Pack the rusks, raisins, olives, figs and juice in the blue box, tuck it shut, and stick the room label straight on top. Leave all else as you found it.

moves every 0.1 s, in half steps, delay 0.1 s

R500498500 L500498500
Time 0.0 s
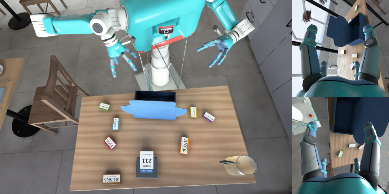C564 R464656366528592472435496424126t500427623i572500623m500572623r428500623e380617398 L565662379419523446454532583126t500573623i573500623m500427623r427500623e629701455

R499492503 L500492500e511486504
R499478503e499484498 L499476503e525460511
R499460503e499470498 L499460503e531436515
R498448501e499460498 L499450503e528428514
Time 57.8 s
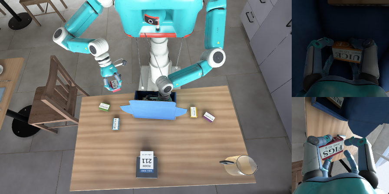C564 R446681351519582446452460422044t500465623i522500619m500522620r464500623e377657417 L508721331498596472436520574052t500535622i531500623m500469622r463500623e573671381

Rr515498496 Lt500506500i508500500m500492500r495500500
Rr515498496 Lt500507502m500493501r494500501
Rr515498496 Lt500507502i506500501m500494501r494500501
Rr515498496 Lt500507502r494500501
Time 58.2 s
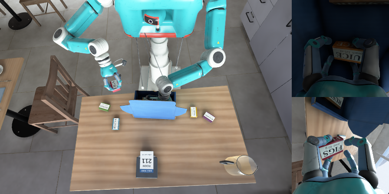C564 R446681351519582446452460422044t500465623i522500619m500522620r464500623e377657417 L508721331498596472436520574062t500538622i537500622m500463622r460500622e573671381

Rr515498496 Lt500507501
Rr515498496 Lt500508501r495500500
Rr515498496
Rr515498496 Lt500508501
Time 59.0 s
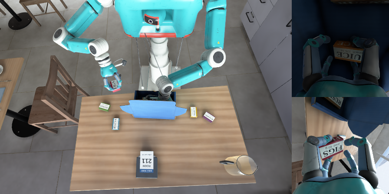C564 R446681351519582446452460422044t500465623i522500619m500522620r464500623e377657417 L508721330497596472436520574068t500541623i540500623m500460623r455500623e573671381

Rr515498496 L502488505
Rr515498496 L501464508t500509500i502500500m500497500r498500500
Rr515498496 L508434512498502501500t500510500i511500500m500489500r491500500e520476487
Rr515498496 L515412520499504503500t500508500i515500500m500485500r488500499
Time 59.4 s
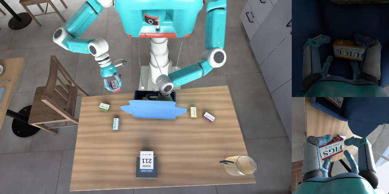C564 R446681351519582446452460422044t500465623i522500619m500522620r464500623e377657417 L508718331498596473436519574076t500549623i541500623m500459623r454500624e574670381

Rr515498496 L539414520498510505500t500505500r492500500
Rr515498496 L567434512494518507500t500501500
Rr515498496 L590460500492522508500r499500500
Rr515498496 L599480487491524510500
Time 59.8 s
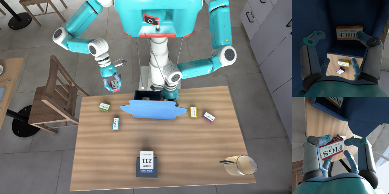C564 R446681351519582446452460422044t500465623i522500619m500522620r464500623e377656417 L516701334492595471441519579097t500556623i555500624m500445623r445500624e586666379

Rr515498496 L600498478489528509500
Rr515498496 L597508472486530508500e602494542
Rr515498496 L595514469484528507500e593492546
Rr515498496 L593516468483528505500
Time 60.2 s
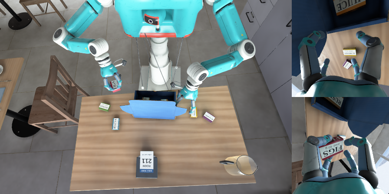C564 R446681351519582446452460422044t500465623i522500619m500522620r464500623e377657417 L537700329479591465457523587098t500556623i555500623m500445623r444500624e609665386

Rr515498496 L590520467483528505500
Rr515498496 L589524463482528504500
Rr515498496 L581526466483524501500
Rr515498496 L568524470486518502500
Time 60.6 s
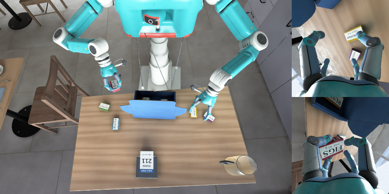C564 R446681351519582446452460422044t500465623i522500619m500522620r464500623e377657417 L557705321468585459474534591098t500556623i555500623m500444623r444500624e624664396

Rr515498496 L549522478490512502500
Rr515498496 L533520485496506500500
Rr515498496 L516514493
Rr515498496
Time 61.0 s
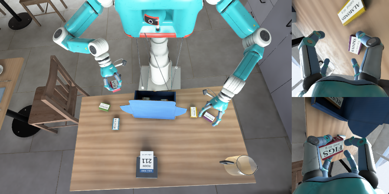C564 R446681351519582446452460422044t500465623i522500619m500522620r464500623e377657417 L568710315463582456483541590098t500556623i555500623m500444623r444500624e628664400

Rr515498496
Rr515498496
Rr515498496
Rr515498496 L497508499
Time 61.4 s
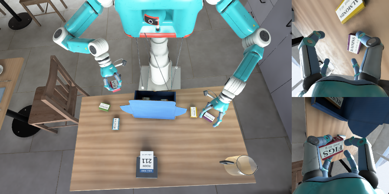C564 R446681351519582446452460422044t500465623i522500619m500522620r464500623e377657417 L569711315463582456483541590098t500556623i555500623m500444623r444500624e628665400

Rr515498496 L494526496
Rr515498496 L493536494
Rr515498496 L492536497
Rr515498496 L495524498
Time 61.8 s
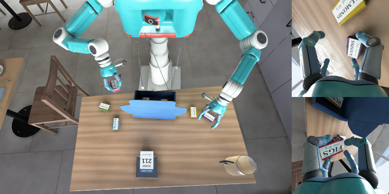C564 R446681351519582446452460422044t500465623i522500619m500522620r464500623e377657417 L568717313463582456483541590098t500556623i555500623m500444623r444500624e625667400

Rr515498496 L498512501t500499500m500501500
Rr515498496 Lt500490500i491500500m500509500r509500500
Rr515497496 Lt500487500i489500500m500512500r512500500
Rr515497496 Lt500490500i489500500m500512500r512500500
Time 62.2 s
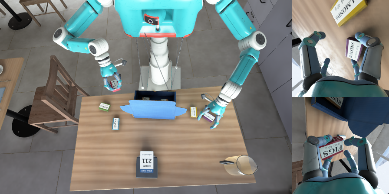C564 R446681351519582446452460422044t500465623i522500619m500522620r464500623e377657417 L567718313464582456483541590087t500550623i551500623m500449623r448500623e624668399

Rr515497496 Lt500495500i488500500m500512500r512500500
Rr515497496 Lt500505500i497500500m500503500r505500500
Rr515497496 Lt500501500i493500499m500507499r511500499
Rr515497496 Lt500495500i488500498m500512498r517500498
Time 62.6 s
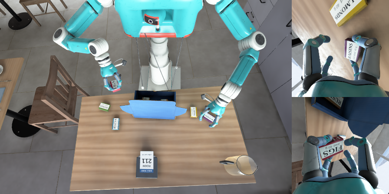C564 R446681351519582446452460422044t500465623i522500619m500522620r464500623e377657417 L567719313464582456483541590072t500546623i541500623m500460623r453500623e624668399

Rr515497496 Lt500494500i488500498r517500498
Rr515497496 Lt500487498i485500496m500515496r523500496
Rr515497496 Li490500497m500510497
Rr515497496 L499492503r522501496
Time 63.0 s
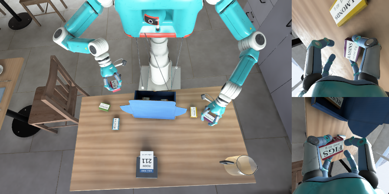C564 R446681351519582446452460422044t500465623i522500619m500522620r464500623e377657417 L567719313463582456483540590057t500545623i526500620m500474620r456500623e624669399

Rr515497496 L499476503i498500500m500502500r522501496
Rr515497496 L500462500
Rr515497496 L500460500
Rr515497496 L500470500r521501496
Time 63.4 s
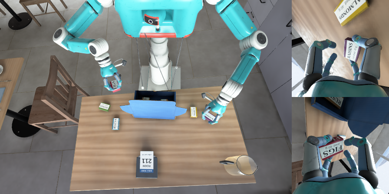C564 R446681351519582446452460422044t500465623i522500619m500522620r464500623e377657417 L567714313463582456483541590054t500545623i523500620m500478619r456500623e625667399

Rr515497496 Lr521502496
Rr515497496 L501494502r521502496
Rr515497496 Lr521502496
Rr515497496 Lr521502496
R514504498500504500500r515497496 Lr521502496
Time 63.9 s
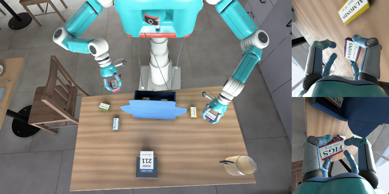C564 R446681351519582446452460422044t500465623i522500619m500522620r464500623e377657417 L567711313463582456483541590054t500545623i523500620m500478619r456500623e626666399

R535512495501508502500r515497496 Lr521503496
R561524488503516501500r515497496 Lr521503496
R581536480505526502500r515497496 Lr521503496
R590544475503534503500r515497496 Lr521503496
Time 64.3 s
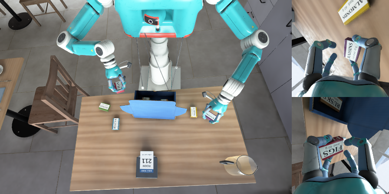C564 R453685349515583446448460425044t500465623i522500619m500522620r464500623e384660411 L567711313463582456483541590054t500545623i523500620m500478619r456500623e626666399

R591546473499536503500r515497496 Lr521504496
R586554471497534499500r515497496 Lr521504496
R581560471495532498500r515497496e599532476 Lr521504496
R566566475495524498500r515497496e578528489 Lr521504496
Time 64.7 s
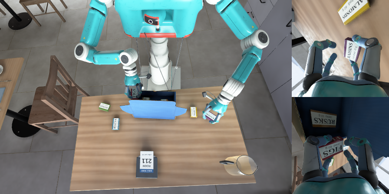C564 R472696343500583444431460440044t500465623i522500619m500522620r464500623e407669399 L567712313463582456483541590054t500545623i523500620m500478619r456500623e626666399

R547566482r515497496e551526501 Lr521504496
R524560489r515497496e527522508 Lr521505496
R512548497r514497496 Lr521505496
R504528500t500505499r507499499 Lr521505496
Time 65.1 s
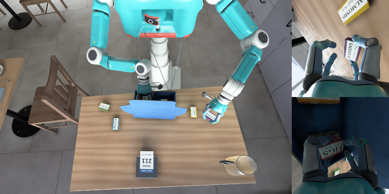C564 R483710338494582443424459449044t500465623i522500619m500522620r464500623e420674398 L567712313463582456483541590054t500545623i523500620m500478619r456500623e626666399

R501510502t500499500r500500501 Lr521505496
Rt500498500i502500500m500502500r499500500 Lr521505496
Rt500498500i503500500m500503500r498500500 Lr520505496
Rt500497500i505500501m500505501r496500500 Lr520505496
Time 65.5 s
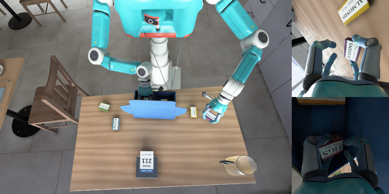C564 R483714338495582443425459449046t500462623i522500619m500522620r463500623e420676399 L567711313463582456483541590054t500545623i523500620m500478619r456500623e626666399

Rt500494500i513500502m500514502r493500500 Lr520506496
Rt500493500i515500503m500515503r492500500 Lr520506496
Rt500496500i513500502m500512502r491500500 Lr520506496
Rt500501500m500507501r490500500 Lr520506496
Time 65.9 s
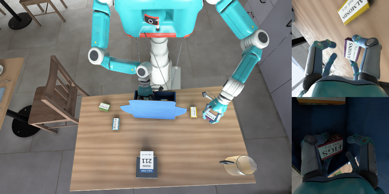C564 R483714338495582443425459449063t500457623i533500621m500534622r461500623e420676399 L567712313463582456483541590054t500545623i523500620m500478619r456500623e626666399

Rt500503500i504500501m500504501r490500500 Lr520506496
Ri503500501r490500501 Lr519506496
Rm500502500r490500500 Lr519506496
Rm500501500r490500501 Lt501487499r519506496
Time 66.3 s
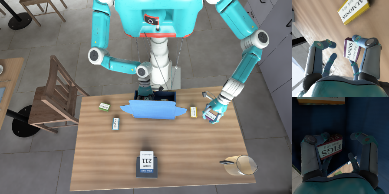C564 R483714338495582443425459449069t500458623i541500623m500541623r458500622e420676399 L567712313463582456483541590054t500545623i523500620m500478619r456500623e626666399

Rr489500501 Lt501487499r519506496
Lt501487499r519507497
Rr489500501 Lr518507496
Lt501487498r518507496
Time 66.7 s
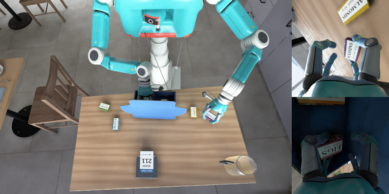C564 R483714338495582443425459449070t500458623i542500623m500541623r457500623e420676399 L567711313463582456483541590054t500546623i523500620m500478619r457500623e626666399

R497484503 Lt501487498r518507496
R495458502t500499500i501500500m500501500r488500500 Lt501487498r518507497
R477436502499502498500t500491500i510500500m500510500r488500499 Lt501487498r518507497
R446430506503504497500t500483500i517500500m500518500r489500499e452472495 Lt501487498r518507497
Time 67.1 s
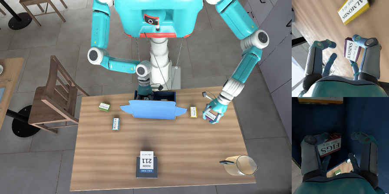C564 R483710338495582443425459448070t500458623i542500623m500542623r448500624e420675399 L567712313463582456483541590054t500545623i523500620m500478619r457500623e626666399

R416448507507508497500i515500500r495500500 Lt501487498r518507497
R399476505509510496500r499500500 Lr518507497
R392500504511512495500 Lr518507497
R392510502511514495500m500501500e427494539 Lr518507497
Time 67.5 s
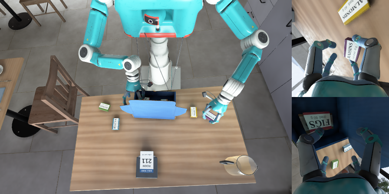C564 R467700339494585447421464451103t500442623i557500623m500558623r440500623e407671401 L567712313463582456483541590054t500545623i523500620m500478619r456500623e626666399

R393514500510514498500 Lr518507497
R394516497506514499500 Lr518507497
R393520495505512502500 Lr518507497
R393520491503510503500 Lr518507497
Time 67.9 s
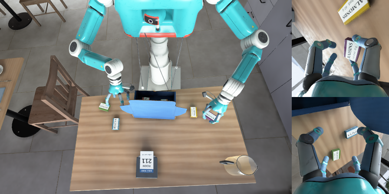C564 R443703339491588454415469457104t500441623i558500623m500559623r441500623e392670409 L567711313463582456483541590054t500545623i523500620m500478619r456500623e626665399

R405518488502510504500e458486529 Lr518507497
R418518488502508504500 Lr518507497
R441518489 Lr518507497
R464518492 Lr518507497
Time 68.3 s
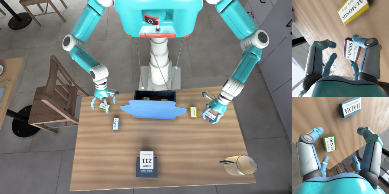C564 R422708337486589457413468462105t500441623i558500623m500559623r441500623e383667416 L567712313463582456483541590054t500545623i523500620m500478619r456500623e626666399

R482512495 Lr518507497
R493504499 Lr518507497
Lr518507497
Lr518507497
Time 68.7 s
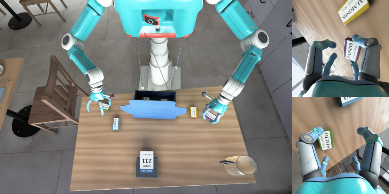C564 R417712335486589457413468462105t500441623i558500623m500559623r441500623e382667418 L567711313463582456483541590054t500545623i523500620m500478619r456500623e626666399

Lr518507497
R500510500 Lr518507497
R500530496 Lt501487498r518507497
R499540494 Lt501487498r518507497
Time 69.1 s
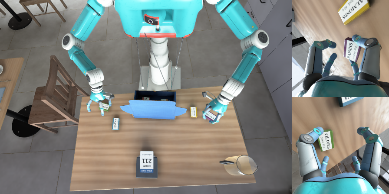C564 R417714335486589457413468462105t500441623i558500623m500559623r441500623e382668418 L567711313463582456483541590054t500545623i523500620m500478619r456500623e626666399

R498540495 Lt501487498r518507497
R498528496 Lr518507497
R500510500 Lr518507497
Rt500505500i496500500m500495500r506500501 Lr518507497
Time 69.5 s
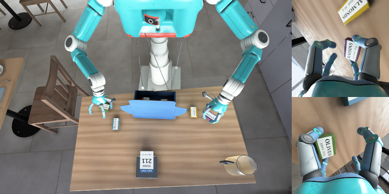C564 R416720334485589457413468462104t500441623i558500623m500559623r440500623e385671418 L567711313463582456483541590054t500545623i523500620m500478619r456500623e626666399

Rt500512500i489500500m500488500r513500501 Lr518507497
Ri489500500m500488500r513500501 Lr518507497
Rt500508500i489500500m500488500r513500500 Lr518507497
Rt500497500i497500500m500498500r501500500 Lr518507497
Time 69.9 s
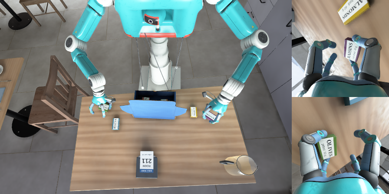C564 R416721334485589457413468462084t500451623i549500623m500548623r449500623e385671418 L567712313463582456483541590054t500545623i523500620m500478619r456500623e626666399

Rt500498500i495500500m500495500r507500500 Lt501487498r518507497
Rt500504500i489500499m500490499r513500499 Lt501487498r518507497
Rt500508500i485500498m500485498r517500499 Lt501487498r518507497
Rt500509500 Lt501487498r518507497
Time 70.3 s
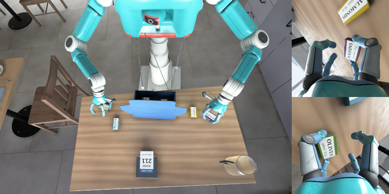C564 R416721334486589457413468462076t500450623i540500623m500540623r453500623e385671418 L567711313463582456483541590054t500545623i523500620m500478619r456500623e626666399

Rt500517498i486500497m500486497r521499497 Lt501487498r518507497
R501494502t500516498r520499497 Lt501487498r518507497
R501480502i494500498r520499497 Lt501487498r518507497
R500462500i498500500m500498500r521498497 Lt501487498r518507497
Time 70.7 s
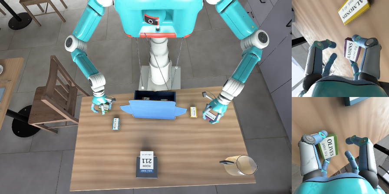C564 R416721334486589457413468462060t500451623i525500620m500525620r454500623e385671419 L567712313463582456483541590054t500545623i523500620m500478619r456500623e626666399

R500458500r521498497 Lt501487498r518507497
R500464500r521498497 Lt501487498r518507497
R501478502r521498497 Lt501487498r518507497
Rr521497497 Lt501487498r518507497
